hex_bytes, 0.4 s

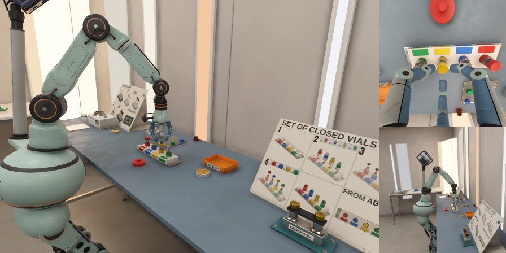R -130 396 1136, 0 100 0, -17 0 99, 34, tips 0 -25 146, 22 13 147, -22 13 147. Base. Camera 491, 0 28 96, 100 -2 0

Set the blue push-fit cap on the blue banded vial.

65FAC57258007F5B3EC23800800800800800800800800800800800800
